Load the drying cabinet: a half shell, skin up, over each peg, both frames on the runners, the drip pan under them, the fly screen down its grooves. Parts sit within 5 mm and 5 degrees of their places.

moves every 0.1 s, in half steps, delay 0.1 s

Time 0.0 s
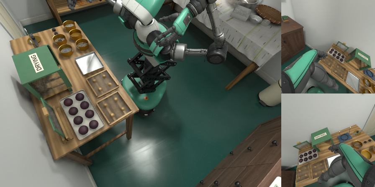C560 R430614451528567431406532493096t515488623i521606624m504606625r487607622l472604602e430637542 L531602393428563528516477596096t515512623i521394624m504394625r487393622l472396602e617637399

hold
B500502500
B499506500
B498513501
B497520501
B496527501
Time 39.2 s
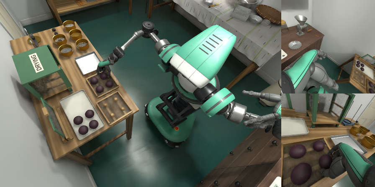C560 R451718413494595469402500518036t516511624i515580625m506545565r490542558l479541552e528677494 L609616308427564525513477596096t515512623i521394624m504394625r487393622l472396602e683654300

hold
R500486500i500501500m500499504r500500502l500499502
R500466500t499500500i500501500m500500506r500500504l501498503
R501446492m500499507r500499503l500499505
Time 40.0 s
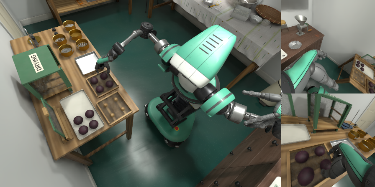C560 R450706404494595469402500518037t515511624i515582625m506543574r490541563l479539558e519677489 L609615308427564525513477596096t515512623i521394624m504394625r487393622l472396602e683654300

R494504388r500500502
R492502387r500500502
R494502388r500500502e428506412
R494502388
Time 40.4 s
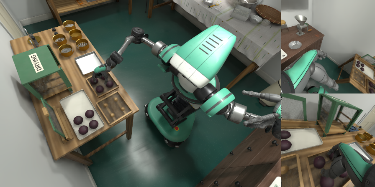C560 R449706385495595469402500518036t515511624i515582625m506543574r490541565l478539560e503680472 L609616308427564525513477596096t515512623i521394624m504394625r487393622l472396602e683654300

R494502388
R494502388
R493502390
R494502388
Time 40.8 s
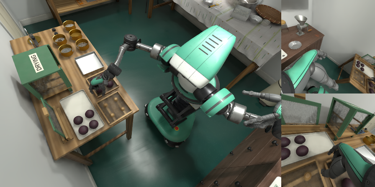C560 R448707362495595469402501518036t515511624i515582625m506543574r490541565l478539560e494680452 L609616308427564525513477596096t515512623i521394624m504394625r487393622l472396602e683654300

R494502388
R494502388
R493502390
R492502394
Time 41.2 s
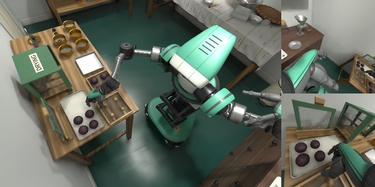C560 R447708337495595469402501518036t515511624i515582625m506543574r490541565l478539560e490680430 L609616308427564525513477596096t515512623i521394624m504394625r487393622l472396602e683654300

R494502399
R497500423
R498500461
hold
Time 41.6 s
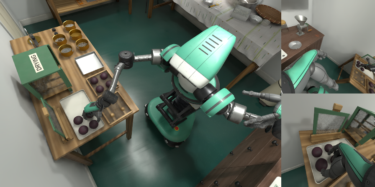C560 R446708322495595469402500518036t515511624i515582625m506543574r490541565l478539560e492679415 L609616308427564525513476596096t515512623i521394624m504394625r487393622l472396602e683654300

hold
hold
R500516500t500498500i500502500
R502534501
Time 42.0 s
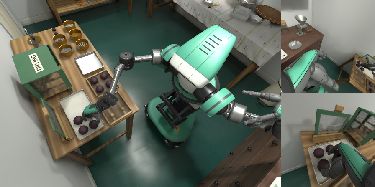C560 R446709322494595469402500518036t515511624i515582625m506543574r490541565l478539560e492679415 L609616308427564525513476596096t515512623i521394624m504394625r487393622l472396602e683654300

R501546503i500502500
R501544503
R499540502
R502534501
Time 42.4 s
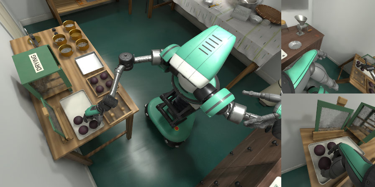C560 R446717322494595469402500518039t515510624i515584625m506543574r490541565l478539560e491683416 L609616308427564525513476596096t515512623i521394624m504394625r487393622l472396602e683654300

R499520502
hold
hold
hold
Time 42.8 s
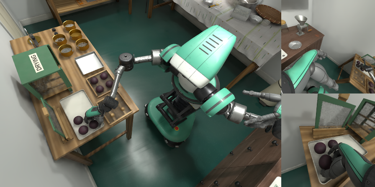C560 R447719322494595468402500518037t516511624i515581625m506543574r490541565l478539560e491684417 L609616308427564525513477596096t515512623i521394624m504394625r487393622l472396602e683654300

Rt499503500i500497500
Rt499505500i500495500
hold
Ri500495500
Rt499505500i499495500
hold
Rt499500500i500495500
R500510500i500495500
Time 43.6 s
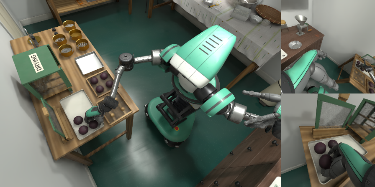C560 R446719322494595468402500518035t516511624i515579625m506543574r490541565l478539560e491684417 L609616308427564525513477596096t515512623i521394624m504394625r487393622l472396602e683654300

Rt500503500i501497500
Rt500508500i501493500m500500497r500500498l501500497
R503506499r500500497
R500488500t499508499i500493499m500500497
R502464501t499509499i500492499m500500497r500500497l501500497
R512438508
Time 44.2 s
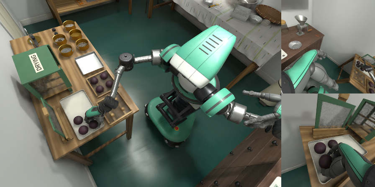C560 R446718322494595469402500518033t515513624i515578625m507543571r490541563l479539557e491683417 L609616308427564525513476596096t515512623i521394624m504394625r487393622l472396602e683654300

R534430518m500500497r500500497
R558450534t501508499m500500497r500500497l500501498
R579476546
R588498553m500500497r499501498
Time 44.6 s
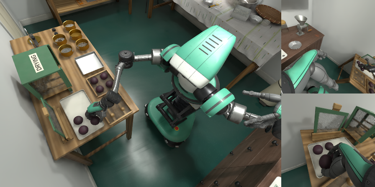C560 R454707327494595468402500518032t515513624i515578625m507543567r491541559l479540554e490679423 L609615308427564525513476596096t515512623i521394624m504394625r487393622l472396602e683654300

R586504550
R571514541m500501498l500501499
R553520531
R528516516
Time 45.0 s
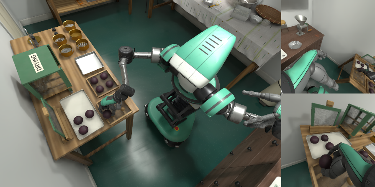C560 R470708336494595468402499518033t515513624i515578625m507544564r490541558l479541553e490681431 L609615308427564525513476596096t515512623i521394624m504394625r487393622l472396602e683654300

R510508508
hold
R502500501
hold
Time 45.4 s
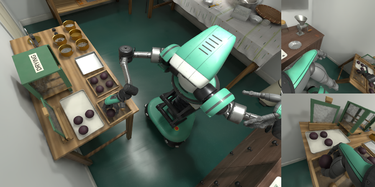C560 R472710338494595469402500518033t515513624i515578625m507544564r490541558l478541552e490681432 L609616308427564525513476596096t515512623i521394624m504394625r487393622l472396602e683654300

R500508500
R500526500
R502540501
R502542501
R500532500
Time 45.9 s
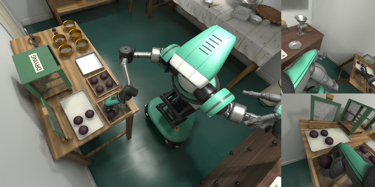C560 R472715338494595469402500518033t516513624i515578625m507544564r490541558l478541552e490684433 L609616308427564525513476596096t515512623i521394624m504394625r487393622l472396602e683654300

R499516502
hold
hold
hold
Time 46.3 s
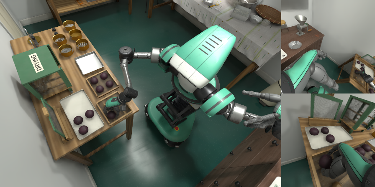C560 R472718338494595469402500518033t516513624i515578625m507544564r490541558l478541552e490685433 L609616308427564525513477596096t515512623i521394624m504394625r487393622l472396602e683654300

Rt500504500i500496500
Rt500501500i500499500
Rt500499500i500501500
Rt500498500i500502500
Rt500498500i500502500
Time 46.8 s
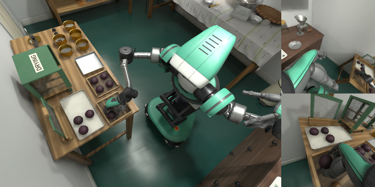C560 R472718338494595469402500518035t515512624i515579626m507544564r490541558l478541552e490685433 L609616308427564525513476596096t515512623i521394624m504394625r487393622l472396602e683654300

Rt500498500i500502500
Rt500499500i500502500m500499503r500500502l500500502
Rt500501500m500500506r500498503l501498503
R500488500t500501500m500500506r500499506l501498503
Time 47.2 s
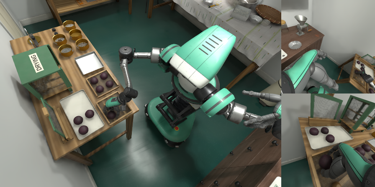C560 R472718338494595469402500518037t515510624i515582626m507543567r490541560l478541554e490685433 L609616308427564525513476596096t515512623i521394624m504394625r487393622l472396602e683654300

R500466500m500500506l501499503
R491444501m500500504l500499503
R474436502m500500503r500500502l500500502
R446452503r500500502l500500502
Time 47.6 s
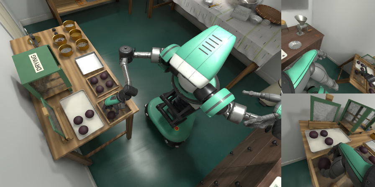C560 R470710338494595469402500518037t515511624i515582626m507544573r490540564l478539558e490681432 L609616308427564525513476596096t515512623i521394624m504394625r487393622l472396602e683654300

R415478503m500500501
R393500504
R385506503
R393506504
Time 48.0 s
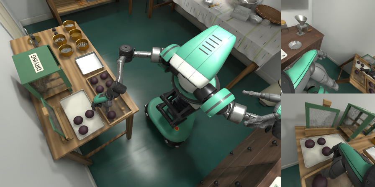C560 R451707338495595469402501518037t515511624i515582626m506544574r490540566l478539559e490680432 L608616308427564525513476596096t515512623i521394624m504394625r487393622l472396602e683654300

R410506505
R437504504
R468502502
R492500499
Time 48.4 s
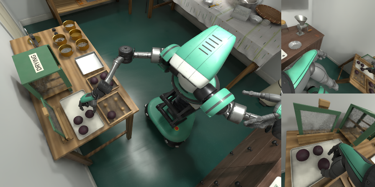C560 R437708339495595469402501518037t515511624i515582626m506544574r490540566l478539559e490680430 L609616308427564525513477596096t515512623i521394624m504394625r487393622l472396602e683654300

hold
hold
hold
hold
R502516501t500498500i501502500
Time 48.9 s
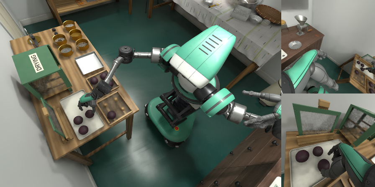C560 R437708339494595469402500518037t515511624i515582626m506544574r490540566l478539559e490680430 L609616308427564525513476596096t515512623i521394624m504394625r487393622l472396602e683654300

R502534501
R502546501i500502500
R499544502
R499540502
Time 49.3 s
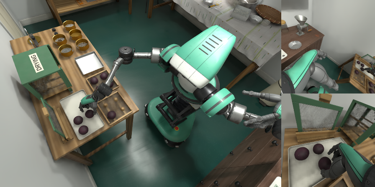C560 R438717339494595469402500518039t515510624i515584626m506544574r490540566l478539559e490683431 L609616308427564525513476596096t515512623i521394624m504394625r487393622l472396602e683654300

R502534501
R503520499
R502510501
R500510500
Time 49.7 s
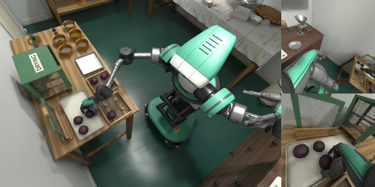C560 R438719339494595468402500518039t516510624i515585626m506544574r490540566l478539559e490685431 L609616308427564525513477596096t515512623i521394624m504394625r487393622l472396602e683654300

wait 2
Rt499506501i500495500
Rt499506500
hold
Rt500504500i500495500
Rt500504500
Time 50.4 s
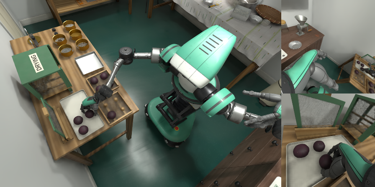C560 R438719339494595468402500518035t516512624i515581626m506544574r490540566l478539559e490685431 L609616308427564525513477596096t515512623i521394624m504394625r487393622l472396602e683654300

Rt500499500i500499500
Rt499504500i500496500
Rt499507499i500493499m500500497r500500497l501501498
R500498500
R500480500t499508499i500493499m500500497r500500497l501500497
R505454504t500508500i501493500m500500497r500500497l500500498
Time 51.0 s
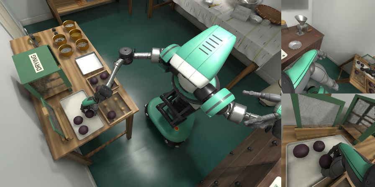C560 R438718339495595469402500518033t515513624i515579625m507544571r490540563l479540557e490684431 L609616308427564525513476596096t515512623i521394624m504394625r487393622l472396602e683654300

R515432511
R538436526m500500497r500500497l500500498
R562460542
R576486555i500492499m500500497r500501497l501501498
